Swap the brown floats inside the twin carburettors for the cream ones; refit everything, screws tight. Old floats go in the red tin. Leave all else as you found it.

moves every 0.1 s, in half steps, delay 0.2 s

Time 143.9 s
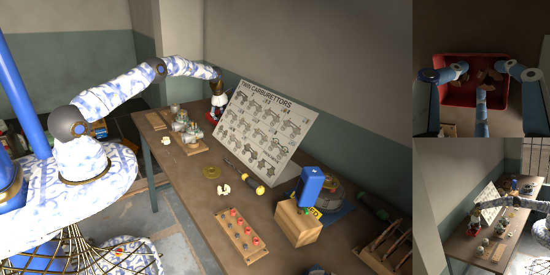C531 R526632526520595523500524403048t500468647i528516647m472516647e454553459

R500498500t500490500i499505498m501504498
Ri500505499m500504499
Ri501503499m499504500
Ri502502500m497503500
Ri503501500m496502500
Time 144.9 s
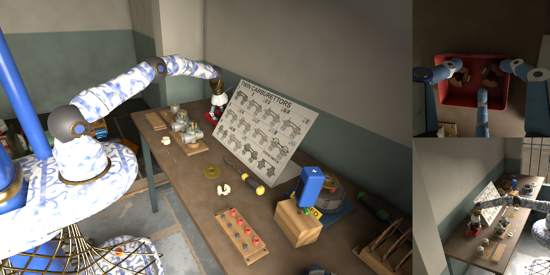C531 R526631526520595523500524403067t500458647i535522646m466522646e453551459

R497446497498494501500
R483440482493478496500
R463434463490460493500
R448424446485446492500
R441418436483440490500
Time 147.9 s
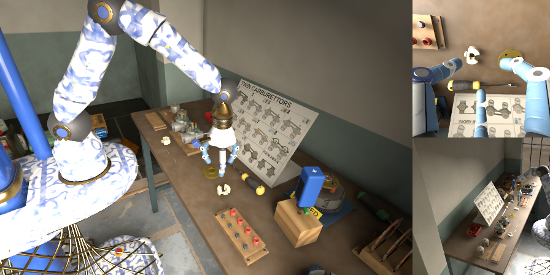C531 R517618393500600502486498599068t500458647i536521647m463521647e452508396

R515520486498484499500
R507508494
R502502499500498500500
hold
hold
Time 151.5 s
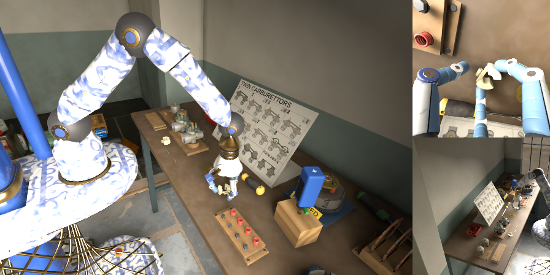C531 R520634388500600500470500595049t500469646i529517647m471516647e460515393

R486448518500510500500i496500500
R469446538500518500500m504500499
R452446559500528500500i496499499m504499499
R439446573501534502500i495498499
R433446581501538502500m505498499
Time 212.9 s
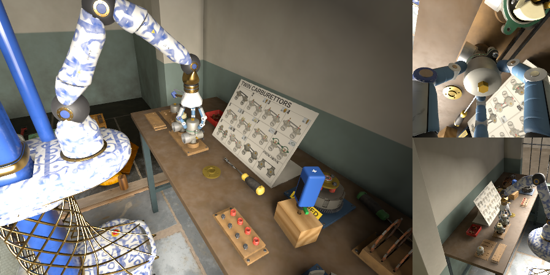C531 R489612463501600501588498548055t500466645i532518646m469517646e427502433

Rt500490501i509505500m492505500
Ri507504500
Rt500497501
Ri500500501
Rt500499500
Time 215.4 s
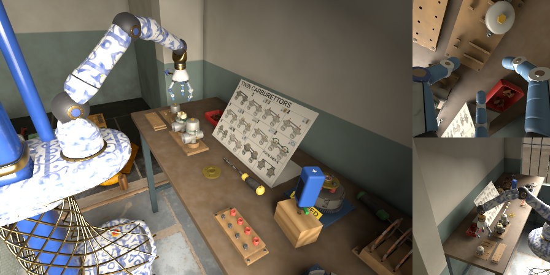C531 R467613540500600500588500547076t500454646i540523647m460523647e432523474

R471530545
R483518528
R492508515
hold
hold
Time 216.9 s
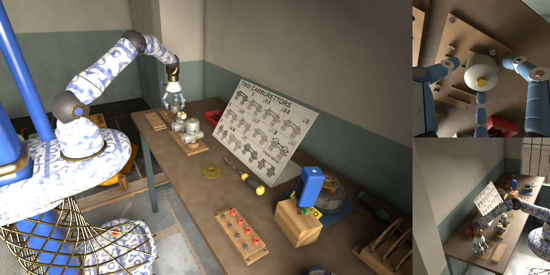C531 R458632554500600500589501546076t500454646i540523647m460523647e431536485

hold
R500498500
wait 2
Rt500506500i495497500m505497500
Rt500511500i490494500m510494500
Rt500512500i489494499m511494499
Rt500501500i498499499m502499499
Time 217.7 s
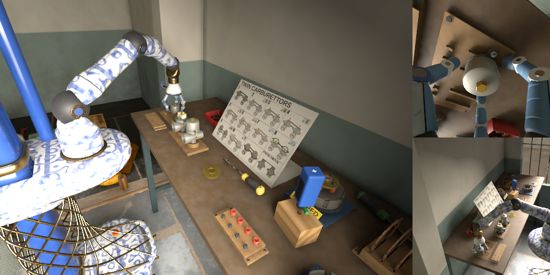C531 R458633554500600500589500546071t500457647i537522647m462522647e431536485

Rt500510498i487493496m512493497
Rt500522492i472484487m527484488
Rt500534485i460477476m540477476
Rt500532484i461478475m539478475
R500498500t500530486i464479477m537479477
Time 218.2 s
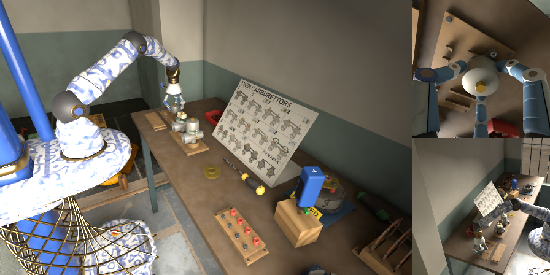C531 R458633554500600500589500546051t500467646i528516646m470517646e431536485

R500496500t500527488i466480480m535481480
R500488500t500526489i467480481m534481481
R500478500t500525490i467481482m533482482
R501466496i468481482
R503454487
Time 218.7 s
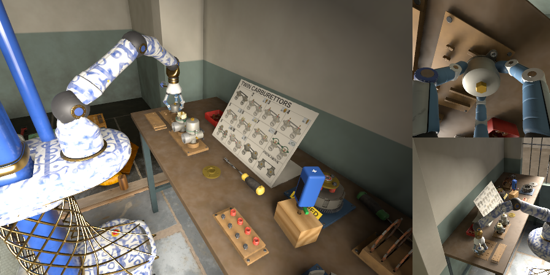C531 R458632554500600500589500546050t500468645i528517646m471517646e430535485

R508446469t500524490
R514446446500498500500i468482483m532482483
R521446426
R522444415
R523442413
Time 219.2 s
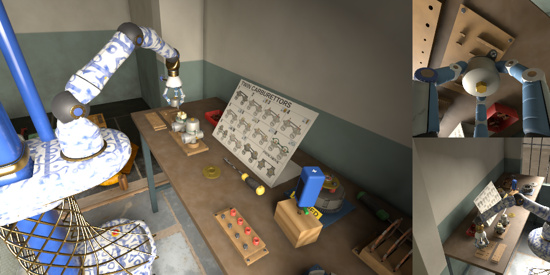C531 R460619545500600500588500547050t500468646i528517646m471517646e430522474

R523442411
R524444408498498501500
R524450406
R523460402
R522470398
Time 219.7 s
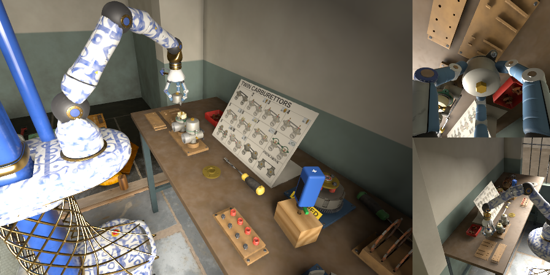C531 R467604521500600501588499547050t500468646i528517646m470517646e425507456

R522478400
R518486410
R516498425m533483483
R512510445
R509520466e508500485
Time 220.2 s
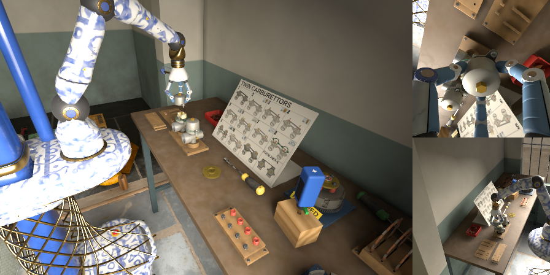C531 R473598495500600501588499547050t500468646i528517646m470517646e419500442

R509526481
R505520488
R501508496
hold
R500500500
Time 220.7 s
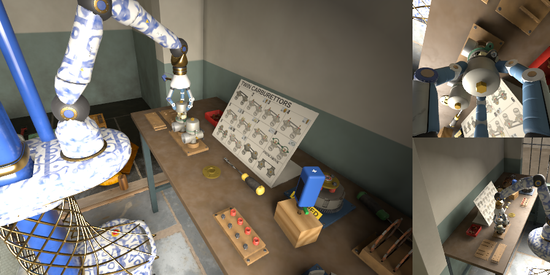C531 R475603488500600500588500547050t500468646i528517646m471517646e421500440

hold
R500504500
R500514500499500498500
R500524500
R499528502501500498500
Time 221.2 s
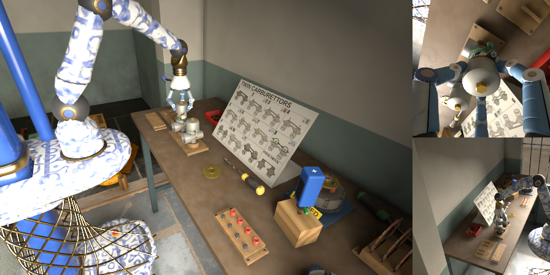C531 R475604488501600500588500547050t500468646i528517646m471517646e422501441

R500524500
R500514500
R500508500
R500504500
R500502500
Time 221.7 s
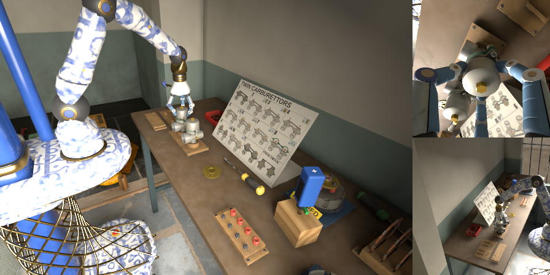C531 R475610488502600500588499547050t500468646i528517646m471517646e423502442

R500502500
R499504498
R499506498
R500508500
R500508500
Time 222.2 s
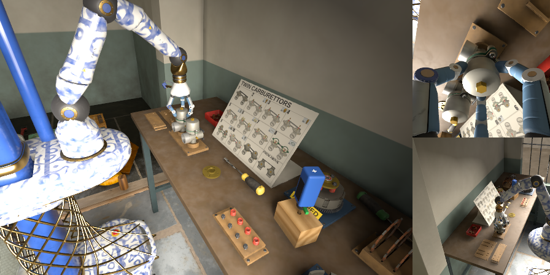C531 R475611488502600500588499547050t500468646i528517646m471517646e424502442

R499508502t500523491i468483483m533484483
hold
R501504502
R501504502
hold
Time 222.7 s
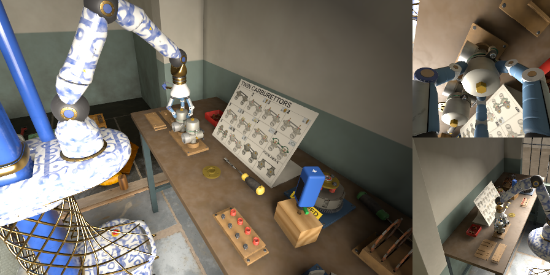C531 R475612488501600500588499548050t500467646i529516646m471517646e424502442

Rt500524490i467484482m533483482
hold
hold
hold
hold
hold
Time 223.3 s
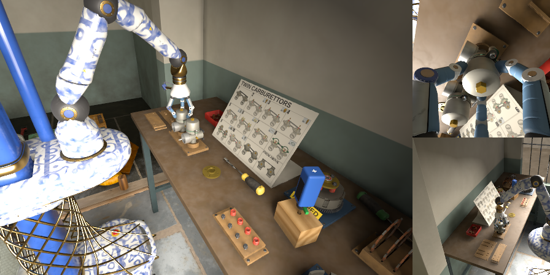C531 R474612488501600500588499548050t500467646i529516646m471518646e424502442

Ri466485482m533482482
hold
hold
hold
hold
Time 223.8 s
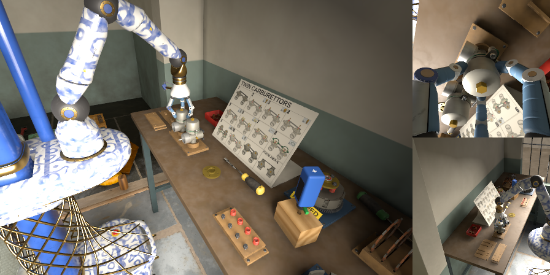C531 R474612488501600500588499548050t500468645i528517646m471517646e425502442

R500500500
R500496500
R500492500
R500490500
R500488500
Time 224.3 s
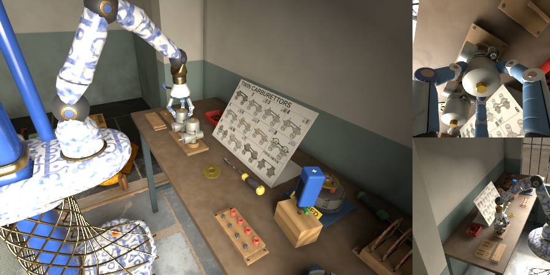C531 R475612488502600500588499547050t500468645i528517646m470517646e424502442

R500484500
R500476500
R500472500i467483482m534484482
R500470500
R500472500
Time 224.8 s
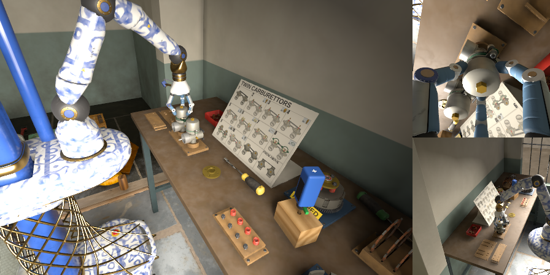C531 R475607488502600500588498548050t500468645i528517646m470517646e422501441

R500482500
hold
hold
R501504498
R501510498
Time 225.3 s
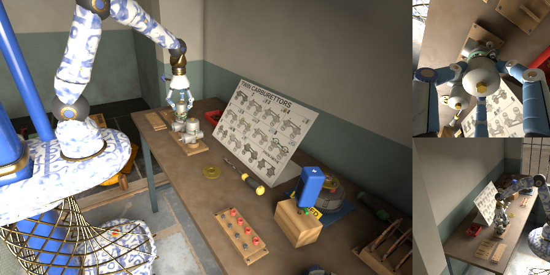C531 R475602488502600500588498547050t500468645i528517646m471517646e420500440

R499512498500498500500
R500512500
R500510500
R499510502
R499512502
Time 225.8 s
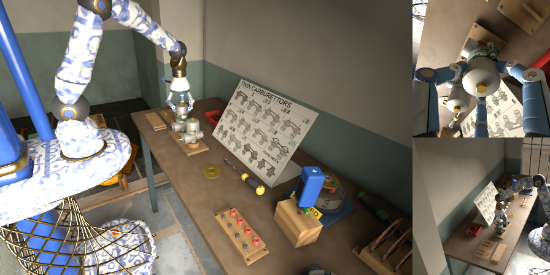C531 R475605488502600500588499548050t500468645i528517646m471517646e421501441

R498512501
R500512500
R500510500
R500506500
hold
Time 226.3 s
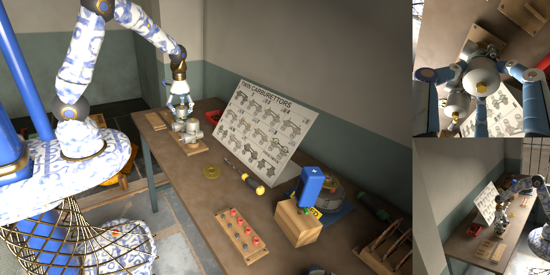C531 R475609488502600500588499548050t500468645i528517646m471517646e423502442

hold
hold
hold
hold
hold
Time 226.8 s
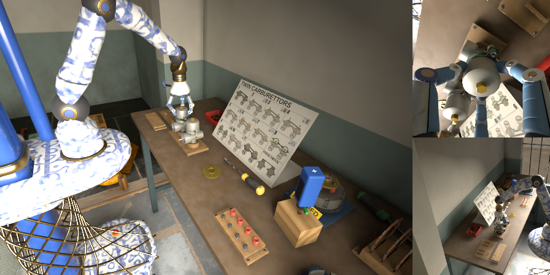C531 R474609488502600500588498548050t500468645i528517646m471517646e423502442

R500502500t500523491m535484481
R500506500
R500508500
R500508500
R500508500
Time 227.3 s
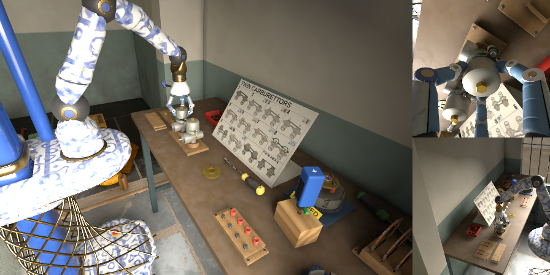C531 R474610488502600500588499548050t500468645i528517646m471518646e424502442

R500506500
R499504498
hold
hold
R500504500t500520493i470486486m530486485
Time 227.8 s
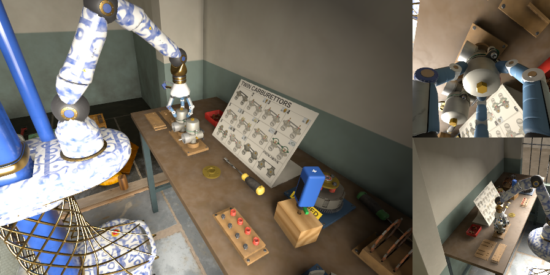C531 R474611488502600500588498548050t500468645i529517646m471518646e424502442

Rt500508498i487494496m514494496
Rt500499500i500500501m500500501
Ri501500500m499500500
Rt500498500i500500499m499500500
Rt500498500i500501499m499500500
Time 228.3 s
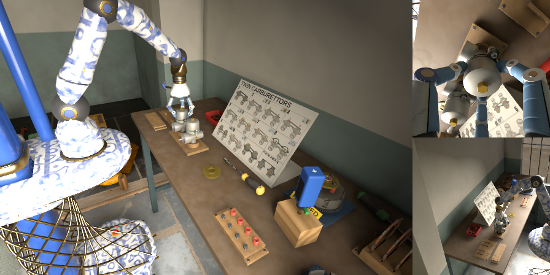C531 R474612488502600500588499548054t500467645i531518647m470519646e424502442

Rt500496500i503502500m497502500
Rt500492501i506503500m493503500
Rm494502500
Rm497501500
hold
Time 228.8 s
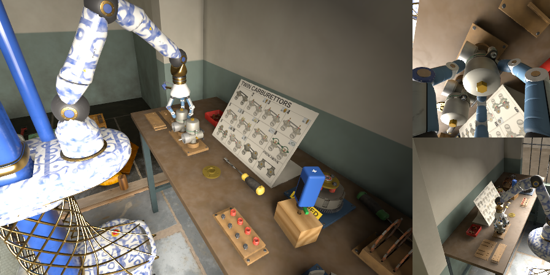C531 R474612488502600500588498548065t500460646i535520646m465521646e424502442

R500502500501502502500
R499506498501504502500
R501508498499504502500
R502508499499504502500
hold
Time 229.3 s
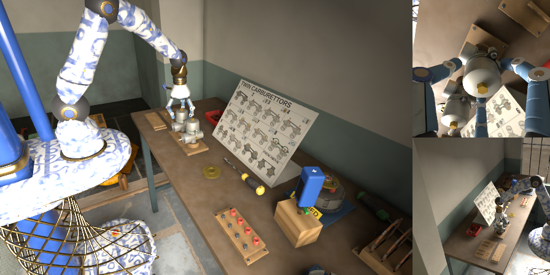C531 R474613488500600500589500546069t500457646i537521646m463521646e425503443

hold
hold
R500494500500498500500
R498488501500496500500
R498490501500496500500
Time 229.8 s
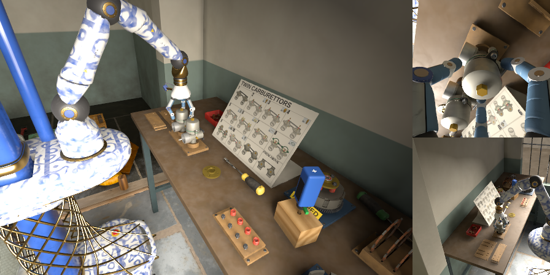C531 R475613488500600500589500546069t500457646i537521646m463521646e426503443

R500496500
hold
hold
Rt500503500i498499500m502499500
Rt500508500i493496500m507496500
Rt500508500
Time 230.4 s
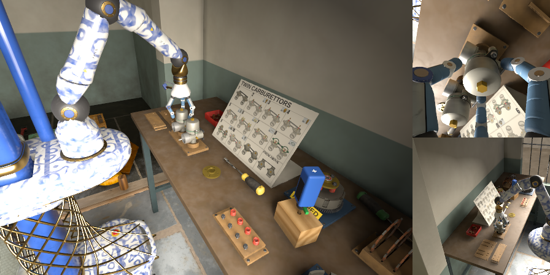C531 R475612488500600500588500547069t500458647i537521646m464521646e425503442

Rt500509498i489493497m512493497
Rt500501500i499499500m501499500
Rt500503499i496498499m504498499
Rt500518495i479489493m521488493
Rt500530487i464480481m536480480
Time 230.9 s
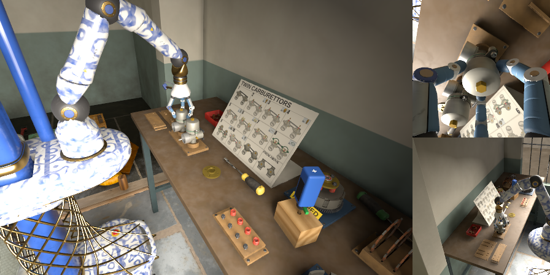C531 R474612488500600500588501547055t500465646i531518646m469517646e425503442

R500498500t500534483i460477474m540477473
R500496500t500531485i462479477m538478476
R500494500t500528487i465480480m535480479
R500488500t500526489i466481482m534481481
R499482498t500525489i467481482m533481482
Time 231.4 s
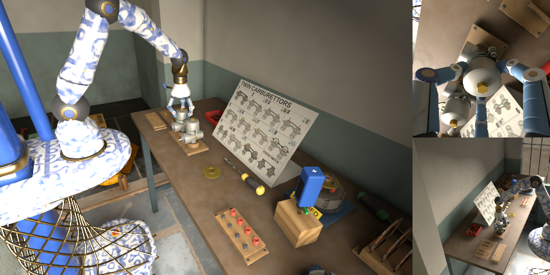C531 R475611488500600500588500547050t500469645i529517646m471517646e425503442

R499472498t500524490i467481483m532481483
R499462498m531482484
R499458498t500523491i466483483m530482485
R500468500t500522491i468484484m529483485
R501480502
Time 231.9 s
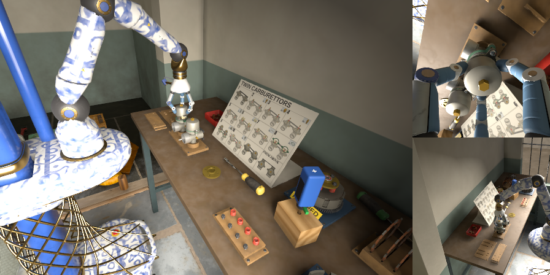C531 R474605488500600500588500547050t500469645i531516646m472517646e422501441

Rt500521492i469484484m528483486
hold
hold
hold
R499500498502508499500i470485485m529485486
